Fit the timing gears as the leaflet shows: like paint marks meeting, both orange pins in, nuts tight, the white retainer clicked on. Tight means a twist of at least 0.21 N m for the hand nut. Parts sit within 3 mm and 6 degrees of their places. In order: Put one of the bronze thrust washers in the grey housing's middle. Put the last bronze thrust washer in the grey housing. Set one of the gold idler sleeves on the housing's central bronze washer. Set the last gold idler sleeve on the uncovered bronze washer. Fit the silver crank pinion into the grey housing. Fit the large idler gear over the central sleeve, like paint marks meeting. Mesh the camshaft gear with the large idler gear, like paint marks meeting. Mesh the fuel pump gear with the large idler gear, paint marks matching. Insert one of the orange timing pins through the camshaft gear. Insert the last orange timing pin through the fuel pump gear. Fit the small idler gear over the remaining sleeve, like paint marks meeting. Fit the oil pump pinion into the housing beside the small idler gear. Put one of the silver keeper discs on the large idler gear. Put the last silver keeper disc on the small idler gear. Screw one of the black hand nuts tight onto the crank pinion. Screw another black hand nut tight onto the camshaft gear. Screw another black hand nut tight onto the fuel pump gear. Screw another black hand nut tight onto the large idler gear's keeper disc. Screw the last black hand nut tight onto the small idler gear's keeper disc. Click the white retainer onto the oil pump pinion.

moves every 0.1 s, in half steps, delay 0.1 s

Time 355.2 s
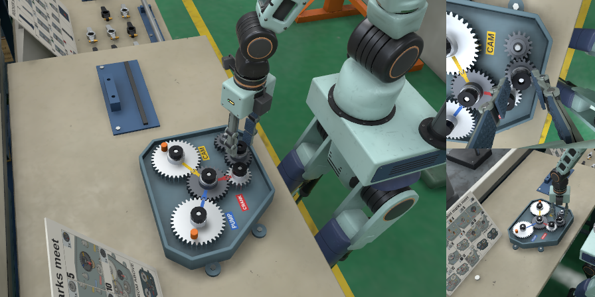C549 R524679410499600500572500569040e570535417

hold
hold
hold
R500500500500500500478
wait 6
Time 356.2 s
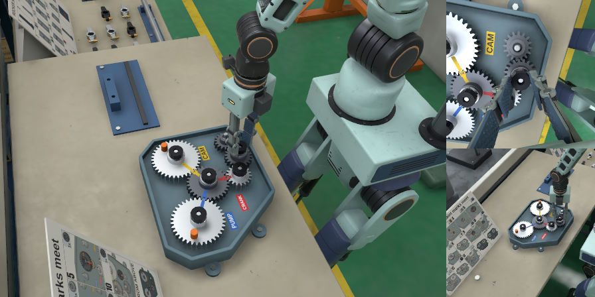C549 R524679410499600500572500569032e570535417

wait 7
R499500498500500500514
R499500498500500500509
hold
hold
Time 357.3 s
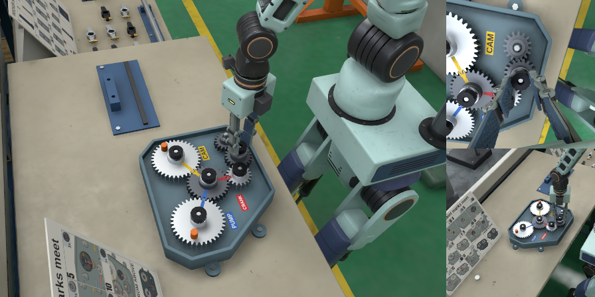C549 R524679410500600500572500569031e570535417

hold
hold
hold
R501500502
